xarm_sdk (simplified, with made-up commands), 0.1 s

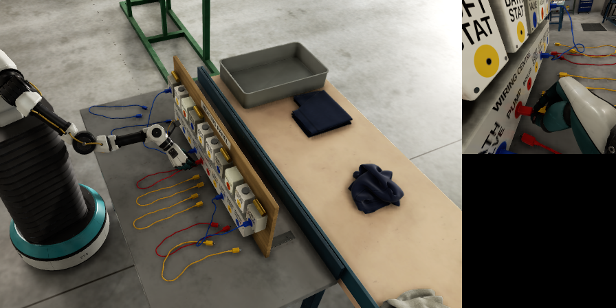R 504 -716 68, 60 -22 -77, -35 -94 0, 0, tips 15 36 125, 16 56 126, 6 43 74, -10 40 66, -21 39 60. Base. Camera -288 -1763 1506, 48 49 -72, 74 -67 4
arm.set_servo_cartesian([504.2, -715.7, 67.7, -179.9, -39.9, -20.5])
arm.set_gripper_position(0)
arm.move_thumb(14.6, 36.3, 124.7)
arm.move_index(16.1, 55.5, 125.9)
arm.move_middle(6.3, 43.4, 73.8)
arm.move_ring(-9.6, 40.1, 65.9)
arm.move_little(-20.9, 38.6, 59.8)
base.move(0.0, 0.0, 0.0)

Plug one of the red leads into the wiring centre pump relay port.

arm.set_servo_cartesian([504.8, -714.3, 67.4, -179.8, -39.9, -23.0])
arm.move_thumb(15.6, 41.3, 123.7)
arm.move_index(17.1, 51.5, 124.9)
arm.move_middle(6.2, 43.4, 73.9)
arm.move_ring(-9.6, 40.1, 65.8)
arm.move_little(-20.7, 38.6, 59.9)
